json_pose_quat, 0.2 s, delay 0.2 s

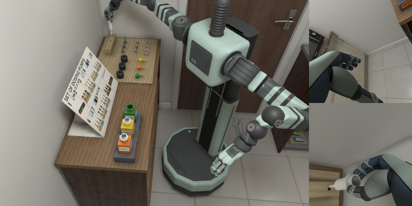R 206 -838 192, -1 0 -100, 23 -97 0, 22, tips 13 22 105, 20 56 105, 5 56 105, -8 35 52. L 341 417 193, 1 0 -100, -100 6 -1, 81, tips 13 10 103, 18 -89 104, 3 -89 105, -11 -90 102. Base. Camera 831 685 1067, -38 -57 -73, -84 55 0
{"right": {"position": [0.206, -0.838, 0.192], "rotation": [0.001, -0.993, -0.114, 0.005], "gripper": 0.022, "thumb": [0.013, 0.022, 0.105], "index": [0.020, 0.056, 0.105], "middle": [0.005, 0.056, 0.105], "ring": [-0.008, 0.035, 0.052]}, "left": {"position": [0.341, 0.417, 0.193], "rotation": [0.004, -0.686, 0.728, -0.002], "gripper": 0.081, "thumb": [0.013, 0.010, 0.103], "index": [0.018, -0.089, 0.104], "middle": [0.003, -0.089, 0.105], "ring": [-0.011, -0.090, 0.102]}, "base": [0.000, 0.000, 0.000]}

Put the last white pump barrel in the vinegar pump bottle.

{"right": {"position": [0.249, -0.780, 0.210], "rotation": [0.001, -0.973, -0.231, 0.006], "gripper": 0.004, "thumb": [0.014, 0.034, 0.101], "index": [0.019, 0.050, 0.104], "middle": [0.004, 0.049, 0.103], "ring": [-0.008, 0.035, 0.051]}}
